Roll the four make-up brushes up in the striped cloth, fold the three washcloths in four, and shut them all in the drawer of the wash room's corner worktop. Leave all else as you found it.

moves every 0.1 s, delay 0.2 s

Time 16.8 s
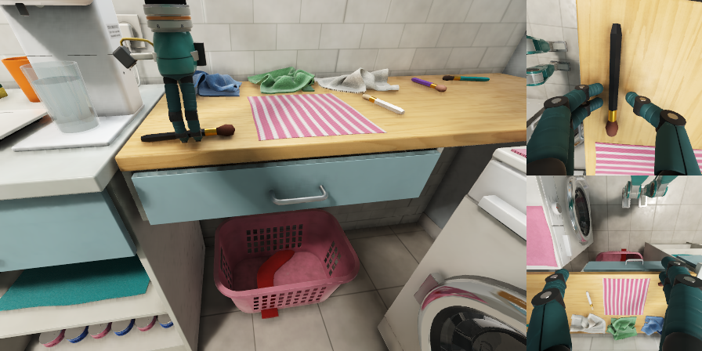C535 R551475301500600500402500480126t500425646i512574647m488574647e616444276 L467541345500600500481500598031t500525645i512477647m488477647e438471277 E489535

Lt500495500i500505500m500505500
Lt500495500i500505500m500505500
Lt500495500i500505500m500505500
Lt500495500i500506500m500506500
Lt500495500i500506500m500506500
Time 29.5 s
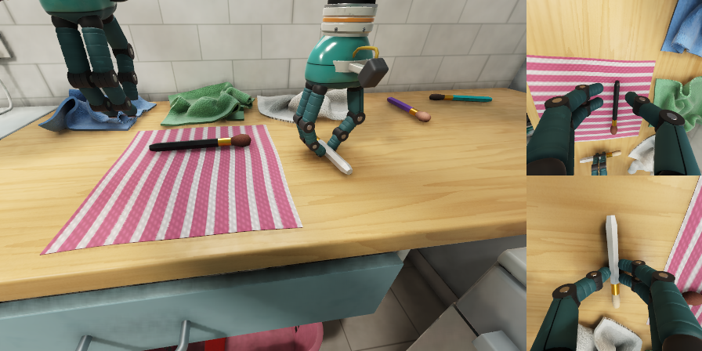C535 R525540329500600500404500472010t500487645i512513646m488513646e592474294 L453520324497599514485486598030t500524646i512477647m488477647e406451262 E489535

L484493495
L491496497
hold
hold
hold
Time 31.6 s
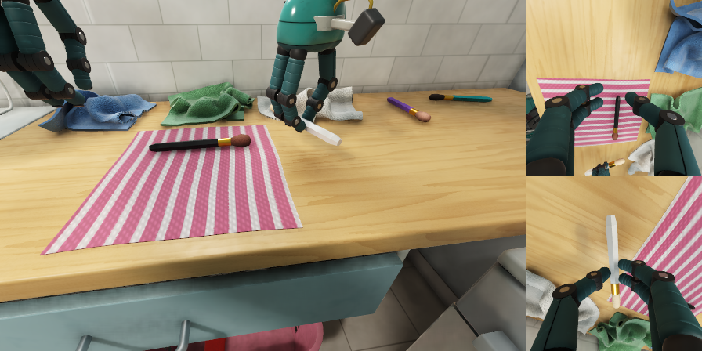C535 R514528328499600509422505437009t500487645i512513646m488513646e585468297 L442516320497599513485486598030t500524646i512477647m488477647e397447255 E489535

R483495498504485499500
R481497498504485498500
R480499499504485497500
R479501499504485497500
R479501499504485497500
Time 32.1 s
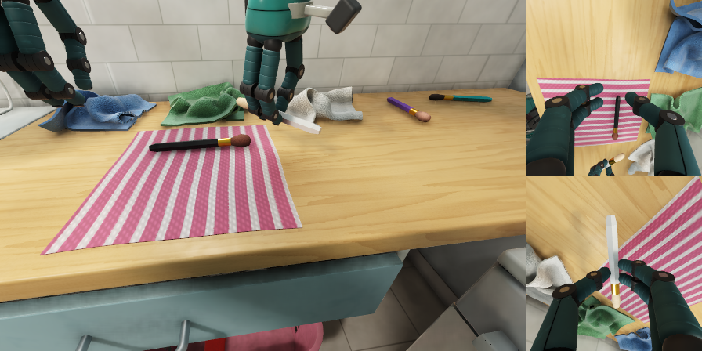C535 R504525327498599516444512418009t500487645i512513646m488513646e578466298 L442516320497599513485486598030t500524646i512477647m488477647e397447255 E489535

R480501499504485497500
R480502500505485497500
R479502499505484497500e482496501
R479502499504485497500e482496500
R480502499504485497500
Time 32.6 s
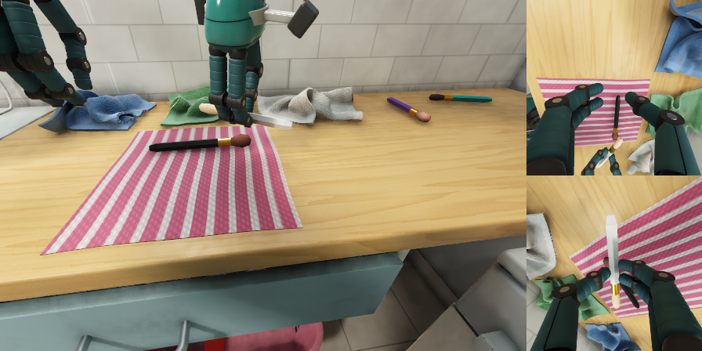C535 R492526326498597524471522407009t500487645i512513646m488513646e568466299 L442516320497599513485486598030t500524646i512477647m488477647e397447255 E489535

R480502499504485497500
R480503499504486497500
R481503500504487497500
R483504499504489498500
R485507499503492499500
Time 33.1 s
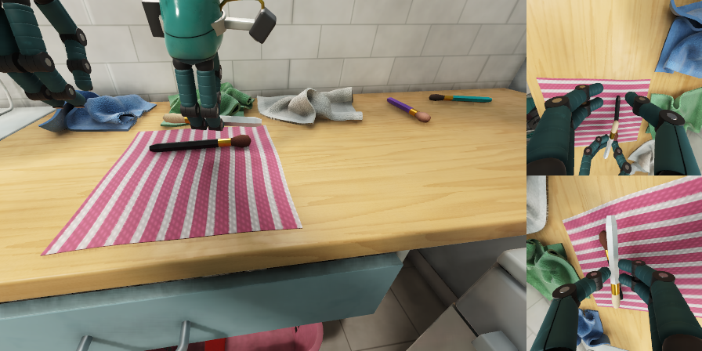C535 R481528326497595530500530405009t500487645i512513646m488513646e558465299 L442517320497599513485486598030t500524646i512477647m488477647e397448255 E489535

R488509500502494499500
R490509499501496499500
R492507499501498499500
R495505500
R498502500500499500500
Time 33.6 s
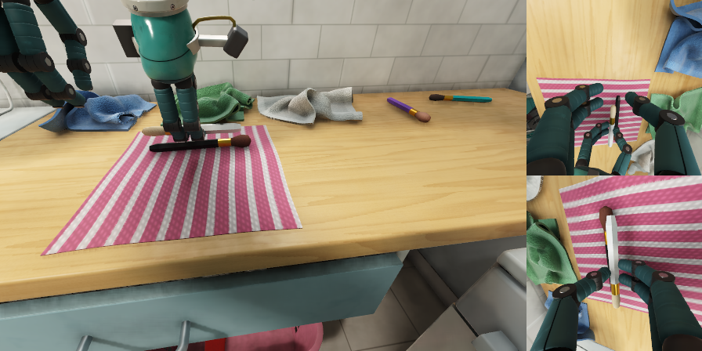C535 R474532325495594534513534407009t500487645i512513646m488513646e552467298 L442516320497599513485486598030t500524646i512477647m488477647e397448255 E489535

R499501500
R500500500
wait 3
R500501500
R500503501
R499504501
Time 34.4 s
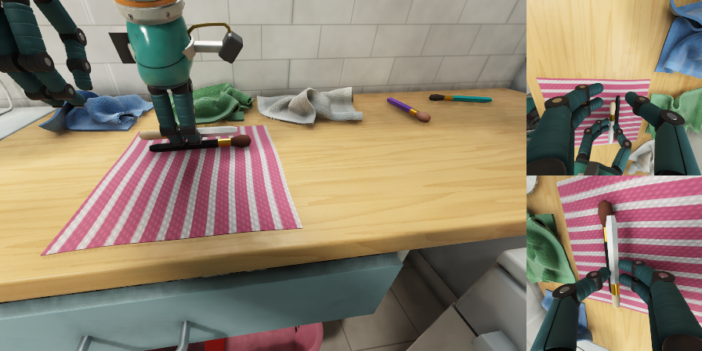C535 R473533325495594534514534407009t500487645i512513646m488513646e550468298 L442516320497599513485486598030t500524646i512477647m488477647e397448255 E489535

R499505501
R499506500
R499507500
R499506501
R500505501
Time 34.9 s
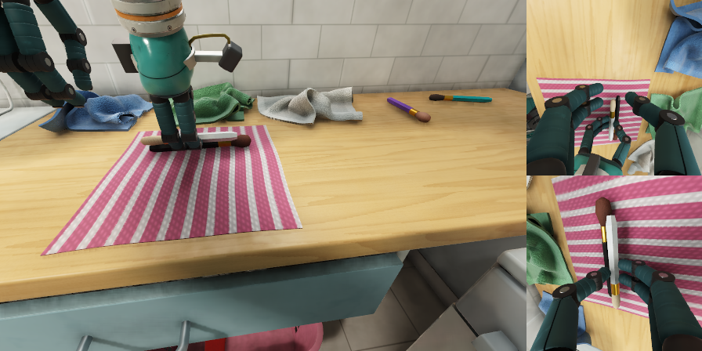C535 R473535326495594534514534407009t500487645i512513646m488513646e550469298 L442516320497599513485486598030t500524646i512477647m488477647e397448255 E489535

R500504501
R500503501
hold
hold
hold
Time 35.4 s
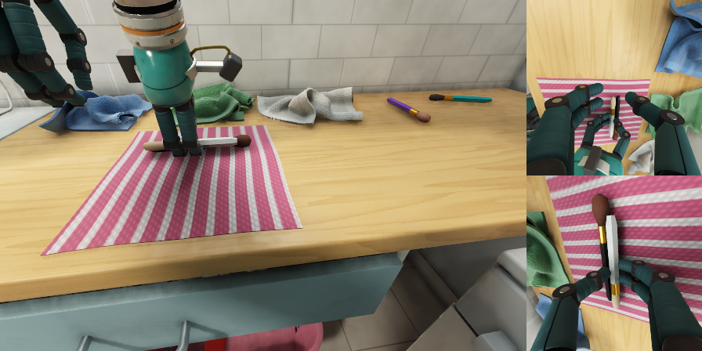C535 R472538326495594534514534407009t500487645i512513646m488513646e549471298 L442516320497599513485486598030t500524646i512477647m488477647e397448255 E489535

Rt500504498i500496498m500496498
Rt500499500i500499500m500499500
Rt500499500i500502500m500502500
Rt500498500i500503500m500503500
R500500500t500497500i500504500m500504500
Rt500496500i500504500m500504500
hold
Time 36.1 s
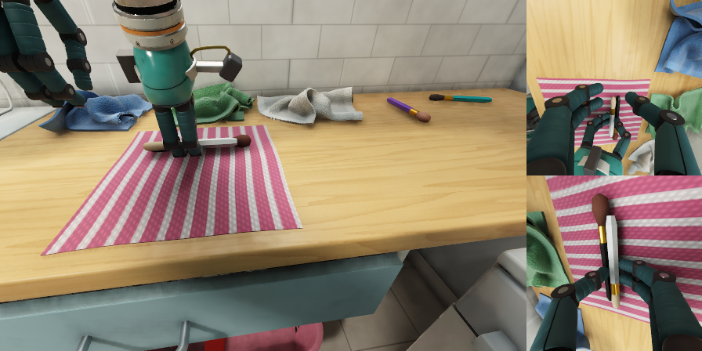C535 R472538326495594534514534407013t500485645i512515646m488515646e549471298 L442516320497599513485486598030t500524646i512477647m488477647e397448255 E489535

Rt500498500i500502500m500502500
hold
Rt500499500i500501500m500501500
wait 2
R500499500t500493500i500507500m500507500
R500498500 L500499501
R500494499 L502499502
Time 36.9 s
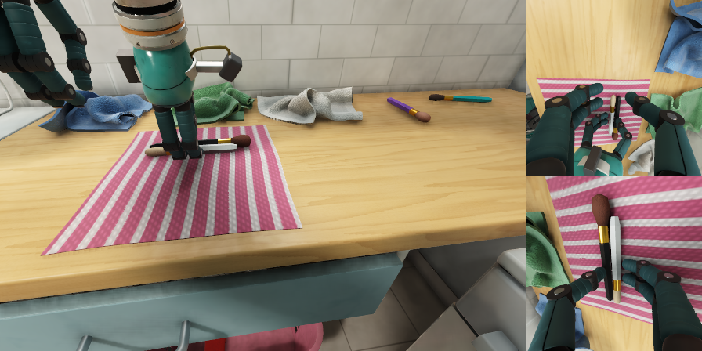C535 R472538326495594534514534407023t500480645i512519646m488520646e549471298 L442516320497599513485486598030t500524646i512477647m488477647e397448255 E489535

R500490498 L504499503
R502487498500501500500 L505499504
R505485499499502500500 L506499505
R512484500498504501500 L507499506
R520483502498507502500 L507499506
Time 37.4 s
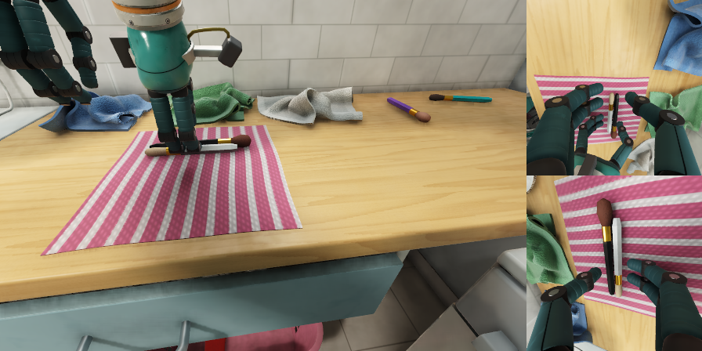C535 R473533326495594534513534407036t500473645i512526647m488526647e550469298 L444516322497599513485486598030t500524646i512477647m488477647e399448256 E489535

R529482503497510503500 L506499505
R536482504496511503500e533488502 L506499505
R539483506495513503500 L506499506
R539485506495514503500 L506499506
R539491506496514503500 L506499505
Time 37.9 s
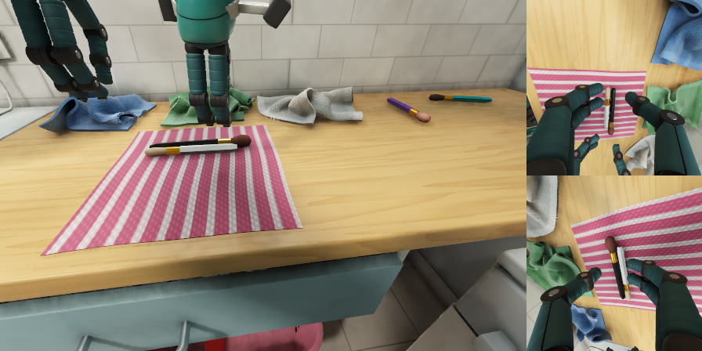C535 R488523327496596529496529404036t500473645i512526647m488526647e562464299 L447515325497599513485486598030t500524646i512477647m488477647e402448259 E489535

R539495507497515502500 L506499505
R540499508496516502500 L507499505
R540501508497516502500 L506498506
R541503508497516501500 L506498506
R540502508497516501500 L507499505
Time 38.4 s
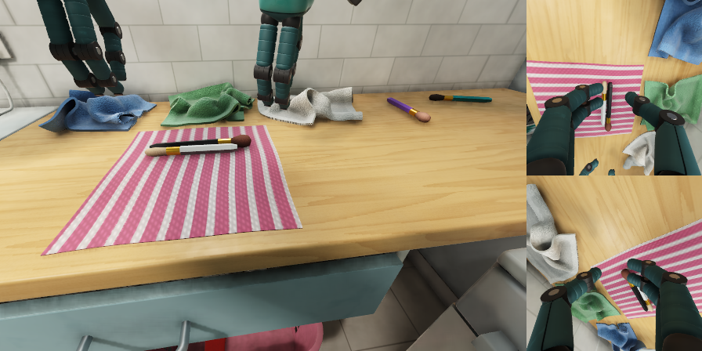C535 R509520331498597523467521408036t500473645i512526647m488526647e581462298 L451515328497599513485487598030t500524646i512477647m488477647e406448262 E489535

R540503509497516502500e527497491 L506499505
R540503509497516502500 L506499505
R540503508497516501500 L505499505
R539502508497516501500 L504498504
R540502508497515502500 L503499502
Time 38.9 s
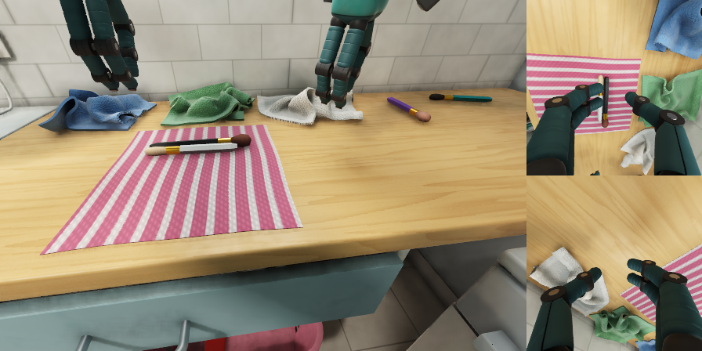C535 R532521336502599517440515422036t500473645i512526647m488526647e596461293 L454514331497599513485487598030t500524646i512477647m488477647e410448264 E489535

R541503508497516502500
R540502508497516502500
R540502508497516501500
R540503508497516501500
R540503508497516501500e513497490
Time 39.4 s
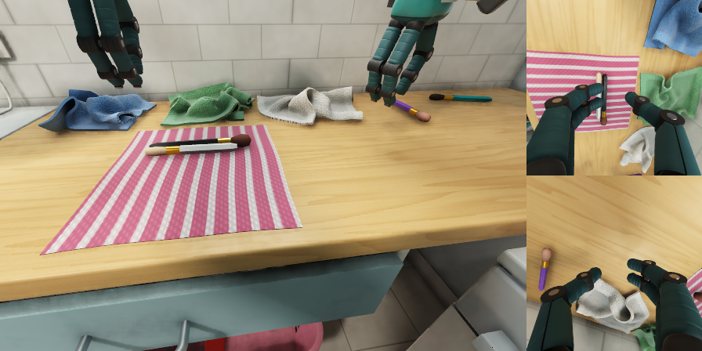C535 R554522341502599511418508443036t500473645i512526647m488526647e608461286 L455513332497599513485486598030t500524646i512477647m488477647e411448265 E489535

R540502508497516502500e512496490
R540502508497516502500
R540504508497516502500
R538503508498515501500
R533502507498513501500
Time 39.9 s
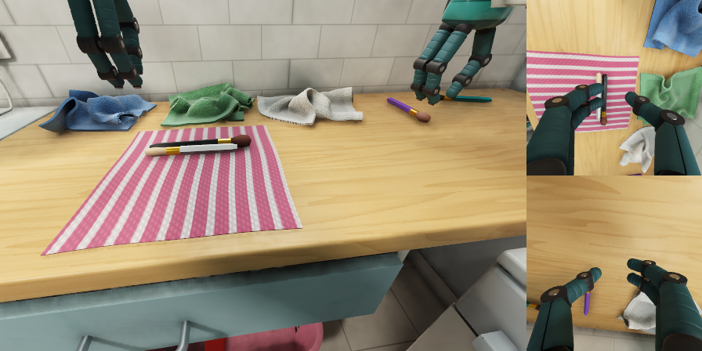C535 R576524345501600504405502470036t500473645i512526647m488526647e616461281 L455514332497599513485486598030t500524646i512477647m488477647e411449265 E489535

R527501505498510501500
R517501503499507500500
R509501502500504500500
hold
hold
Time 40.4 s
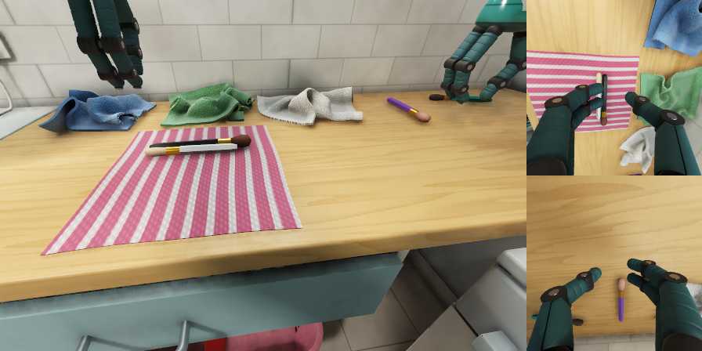C535 R590525348500600500401500490036t500473645i512526647m488526647e618462279 L455514332497599513485486598030t500524646i512477647m488477647e411449265 E489535

R500500500
hold
B501500500
B509500500
B524500500
R499501503499500500500 B539500500
B548500500
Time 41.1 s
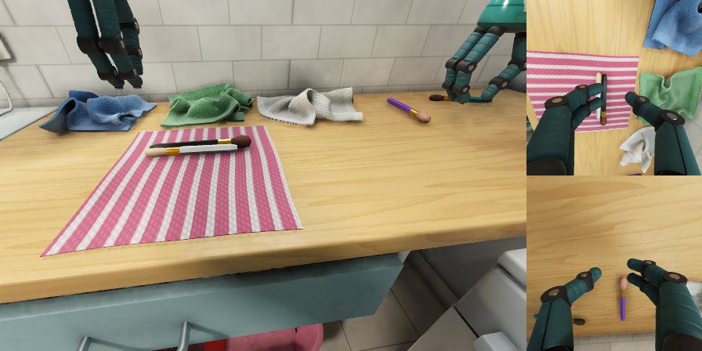C535 R590525349500600501400500490036t500473645i512526647m488526647e618462280 L455513332497599514485486598030t500524646i512477647m488477647e411449266 E489535

B551500500
B546500500
R501498498 B535500500
B519500500
L501499497
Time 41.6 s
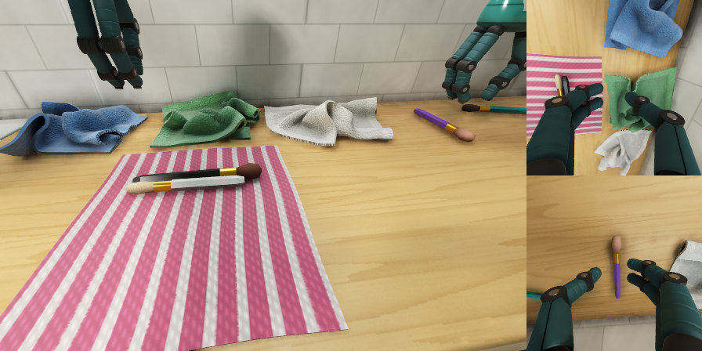C535 R587526349500600500400500490036t500473645i512526647m488526647e615462279 L452515333497599513486487598030t500524646i512477647m488477647e408449266 E489535

hold
hold
hold
hold
hold
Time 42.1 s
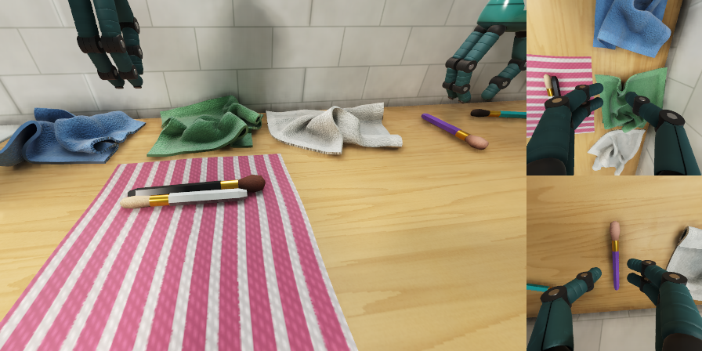C535 R585524350500600500400500491036t500473645i512526647m488526647e612461280 L450513335497599514487486598030t500524646i512477647m488477647e405448269 E489535

hold
hold
hold
hold
R500501500t500501500i500499500m500499500
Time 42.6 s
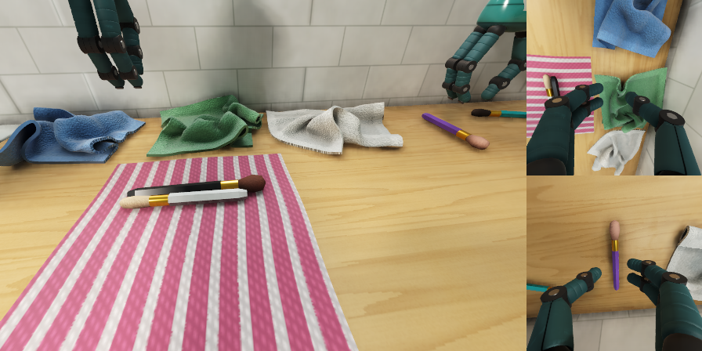C535 R585524350500600500400500491036t500473645i512526647m488526647e612461280 L450513335497599513487486598030t500524646i512477647m488477647e405448269 E489535

R500502500t500505499i500496499m500496499
R500506500t500501500i500499500m500499500
R499510501t500505499i500496499m500496499
R499513501500501500500t500501500i500499500m500499500
R499516501t500505499i500496499m500496499
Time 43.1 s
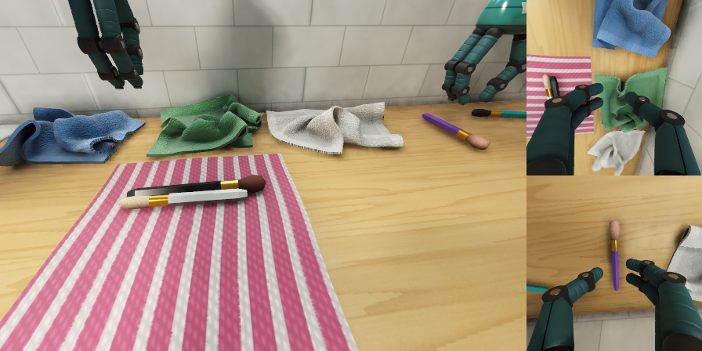C535 R585525350500600500400500491031t500476645i512524646m488524646e612462280 L450513335497599513487486598030t500524646i512477647m488477647e405448269 E489535

R499517501500501500500t500501500i500499500m500499500
R499517501t500498501i500501501m500501501
R499514501
R500512500
R500509500
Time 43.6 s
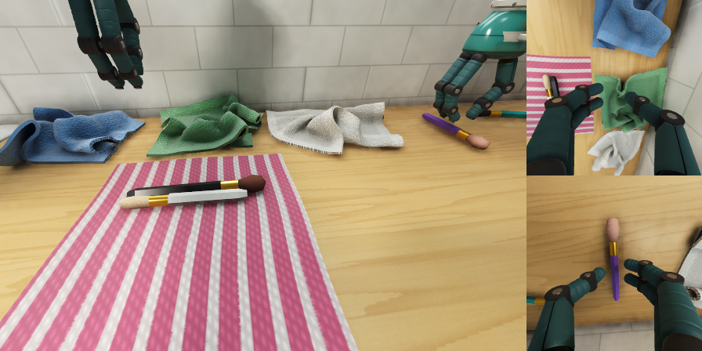C535 R585533350500600500400500493026t500479644i512522646m488522646e611466281 L450513335497599513487486598030t500524646i512477647m488477647e405448269 E489535

R500507500
R500505500
R500504500
hold
R500501500
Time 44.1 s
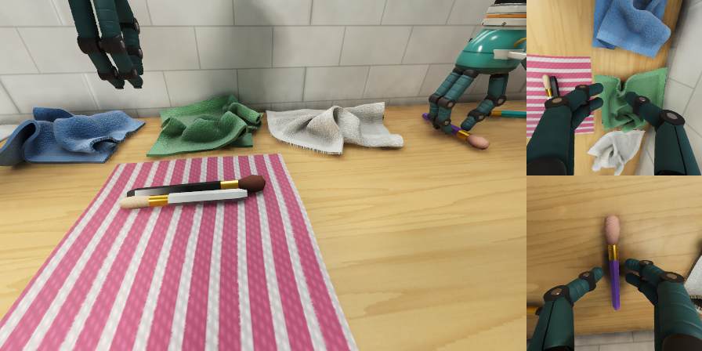C535 R585539351500600500400500493030t500476646i512523647m488523647e611468281 L450513335497599513487486598030t500524646i512477647m488477647e405448269 E489535

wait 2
Rt500505500i500495500m500495500
hold
Rt500505500i500495500m500495500
Rt500505500i500495500m500495500
Rt500505500i500495500m500495500
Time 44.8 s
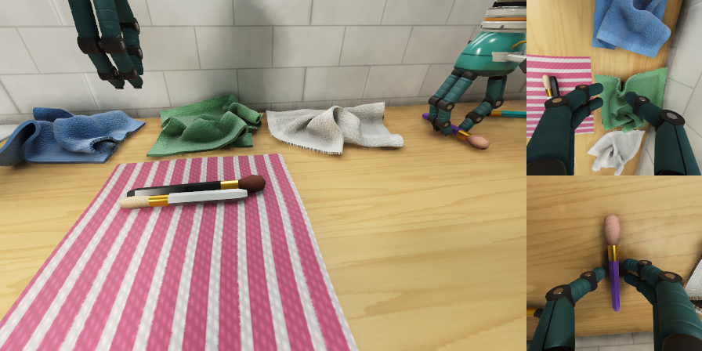C535 R584539351500600500400500493024t500479646i512520647m488520647e610468281 L450513335497599513487486598030t500524646i512477647m488477647e405448269 E489535

Rt500505500i500495500m500495500
Rt500505500i500494500m500494500
Rt500501500i500497500m500494500
Rt500504498i500497498m500497498
Rt500508496i500494497m500495497
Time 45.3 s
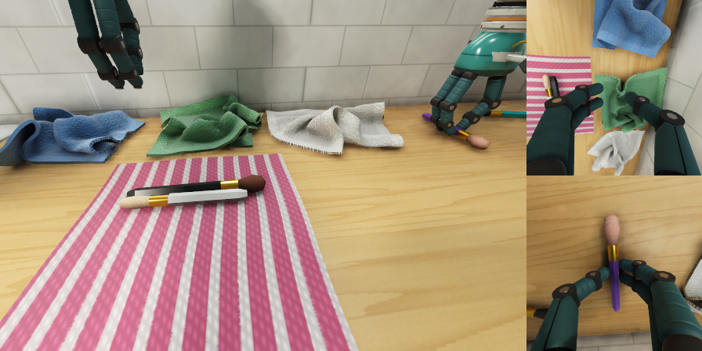C535 R584539351500600500400500493012t500485646i512514647m488514647e610468281 L450513335497599513487486598030t500524646i512477647m488477647e405448269 E489535

Rt500512494i500492496m500493496
Rt500511495
hold
Rt500510496m500492497
hold
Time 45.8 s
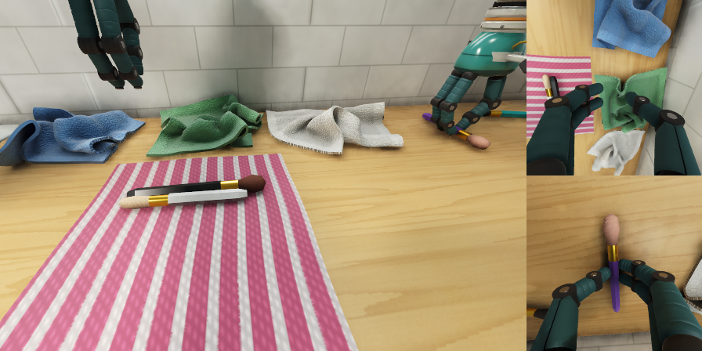C535 R584539351500600500400500493009t500487645i512513646m488513646e610468281 L450513335497599513487486598030t500524646i512477647m488477647e405448269 E489535

hold
R500499500
R500498500
R500495500
R499492500
R498490498
R496487496500498500500
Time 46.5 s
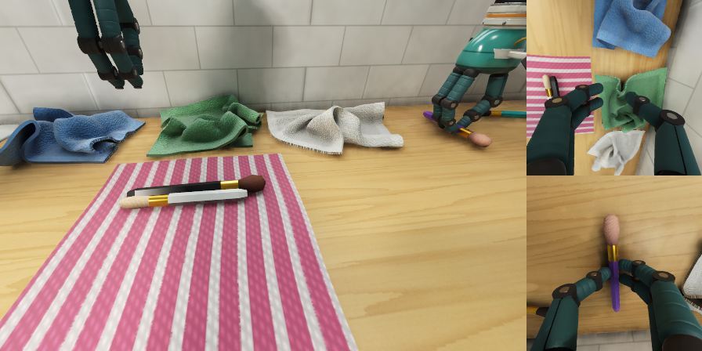C535 R585538351500600500400500493009t500487645i512513646m488513646e611468281 L450513335497599513487486598030t500524646i512477647m488477647e405448269 E489535

R491484490501494500500
R485483484502490500500
R480483479502487500500
R477482476501486500500
R475482475502485500500e507486492
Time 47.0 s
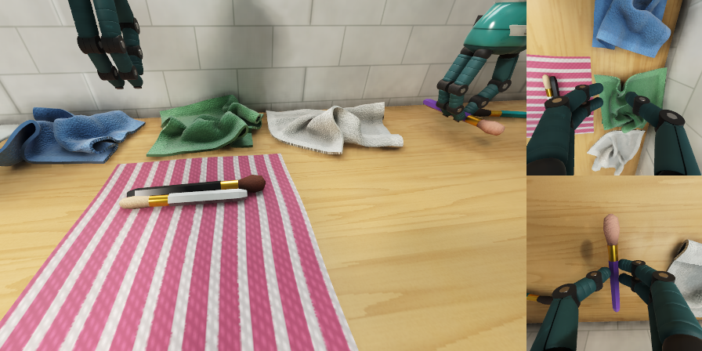C535 R579530345500600502402500482009t500487645i512513646m488513646e614464278 L450513335497599513487486598030t500524646i512477647m488477647e405448269 E489535

R473483475502484500500
R470487477502484499500
R468493479502484498500
R465497482503484498500
R464500483503484498500
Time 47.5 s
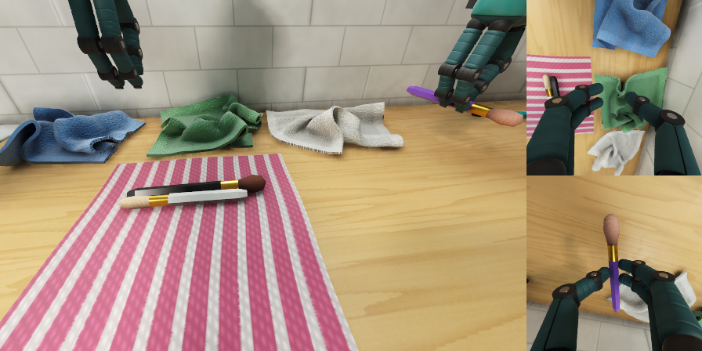C535 R565522332500600506411503454009t500487645i512513646m488513646e617458274 L450513335497599513487486598030t500524646i512477647m488477647e405448269 E489535

R463501484503484498500
R463502484503485498500
R463502484503485498500e483502515
R463502484503484498500e481501516
R463502484503484498500
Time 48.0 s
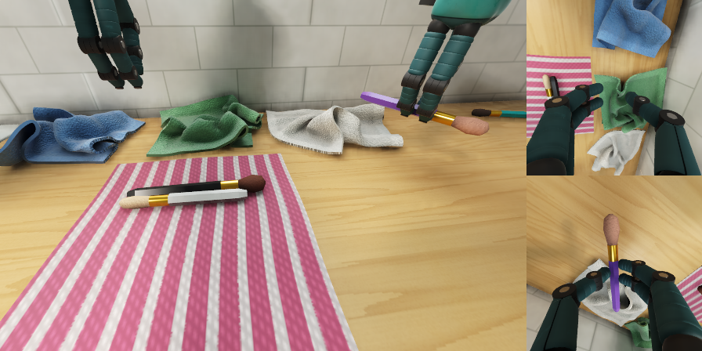C535 R547522323502599512427510432009t500487645i512513646m488513646e612460280 L450513335497599513487486598030t500524646i512477647m488477647e405448269 E489535

R463502484503485498500
R463501484503485498500 L500499500
R463502484503484498500
R463502484504484498500
R463502484504485498500
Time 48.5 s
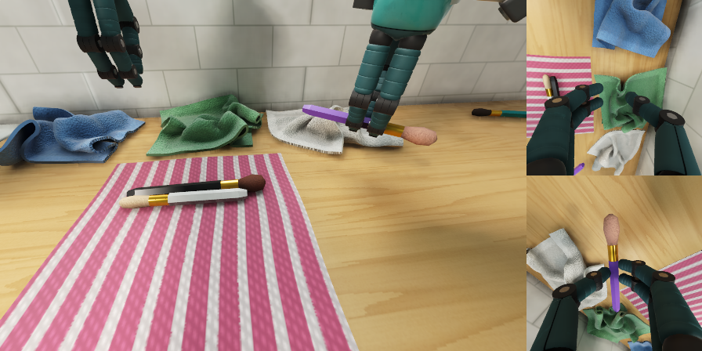C535 R524522313501598519454518413009t500487645i512513646m488513646e599461289 L450513335497599513487486598030t500524646i512477647m488477647e405448269 E489535

R463502484503485498500
R463502484503484497500
R464502484504484497500
R464502484504485498500
R466503485503486498500
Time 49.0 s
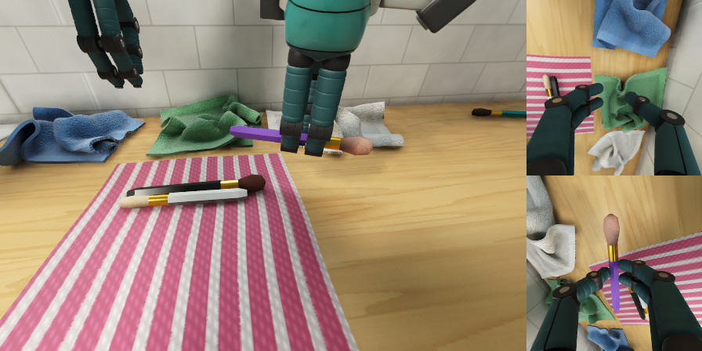C535 R504523305499596526483526405009t500487645i512513646m488513646e581464298 L450513335497599513487486598030t500524646i512477647m488477647e405448269 E489535

R469504488502488498500
R474507490502491499500
R478509492502493499500
R481511494502495499500
R483511496502496499500
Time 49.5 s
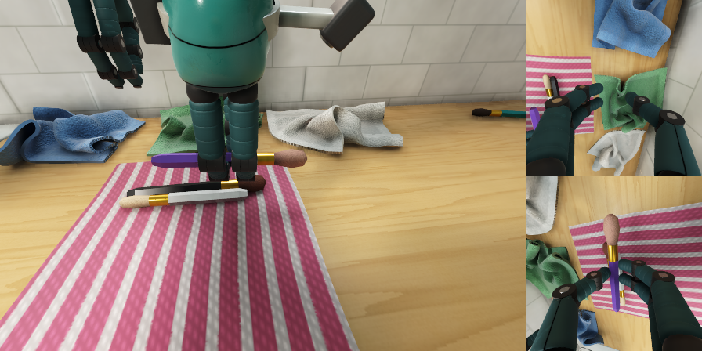C535 R487526298496595531505531405009t500487645i512513646m488513646e563466301 L450513335497599513487486598030t500524646i512477647m488477647e405448269 E489535

R485510496502497500500
R489508497501498500500
R493505498
R496502499500499500500
hold
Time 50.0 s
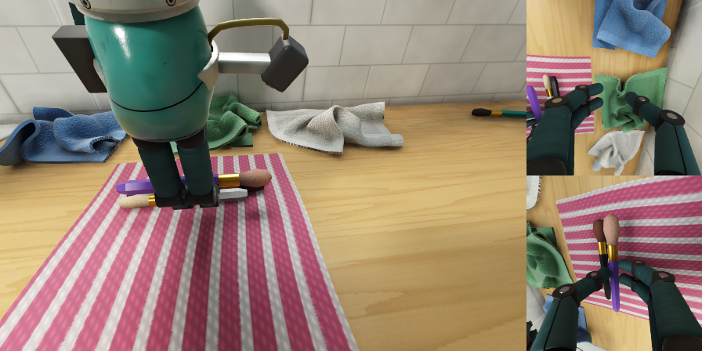C535 R479531296496594533511534407009t500487645i512513646m488513646e553469301 L450513335497599513487486598030t500524646i512477647m488477647e405448269 E489535

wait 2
R500500500
R500501500
R500503500
R500504500
R500505500
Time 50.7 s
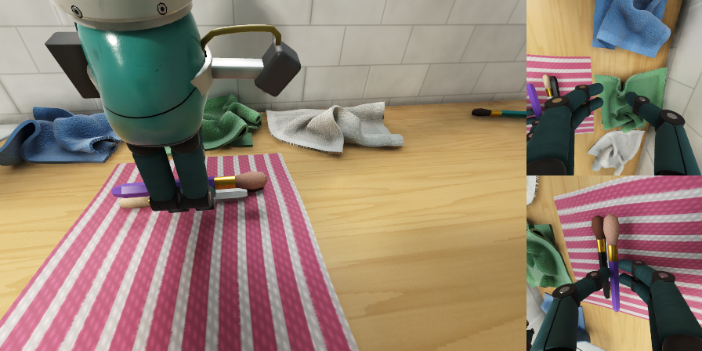C535 R478532296495594533512534407009t500487645i512513646m488513646e552469301 L450513335497599513487486598030t500524646i512477647m488477647e405448269 E489535

R500506500
R500507500
R500507500
R500505500
R500504500
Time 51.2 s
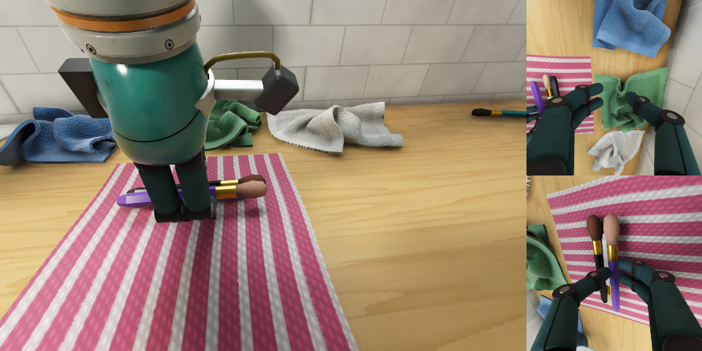C535 R478535296495594533512534407009t500487645i512513646m488513646e552471301 L450513335497599513487486598030t500524646i512477647m488477647e405448269 E489535

hold
R500501500
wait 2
Rt500505499i500496499m500496499
Rt500499500i500499500m500499500
Rt500499500i500502500m500502500
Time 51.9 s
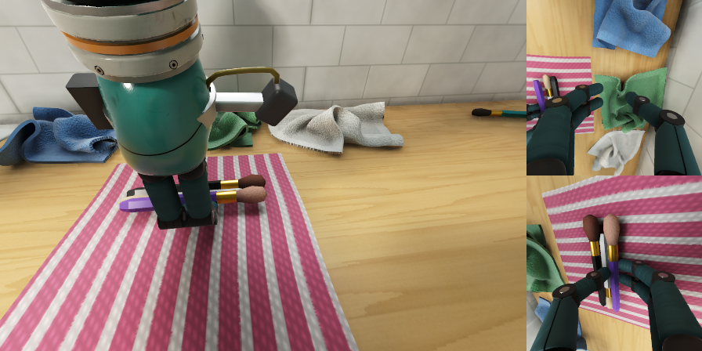C535 R478537296495594533512534407009t500487645i512513646m488513646e552472301 L450513335497599513487486598030t500524646i512477647m488477647e405448269 E489535

Rt500498500i500503500m500503500
Rt500497500i500504500m500504500
Rt500496500i500504500m500504500
hold
Rt500498500i500502500m500502500
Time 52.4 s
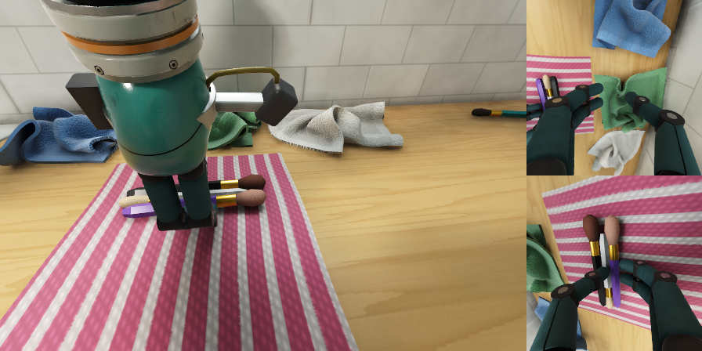C535 R478537296495594533512534407015t500484646i512516647m488516647e552472301 L450513335497599513487486598030t500524646i512477647m488477647e405448269 E489535

hold
Rt500499500
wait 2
Rt500494500i500506500m500506500
R500498500
R500494499
R501490499
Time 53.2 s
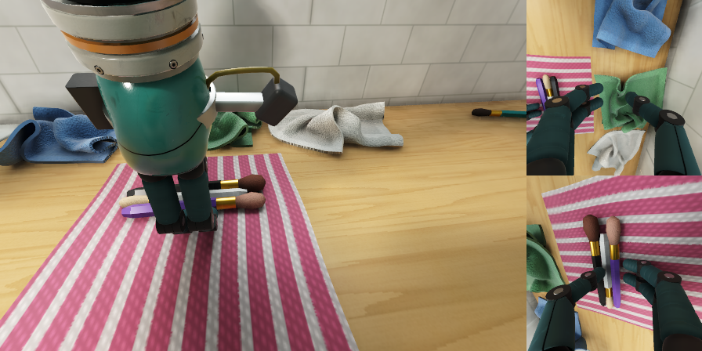C535 R478537296495594533512534407028t500477646i512522647m488522647e552472301 L450513335497599513487486598030t500524646i512477647m488477647e405448269 E489535

R503487499
R506484500
R514483504500502499500
R523483508499503499500
R533482512499504500500
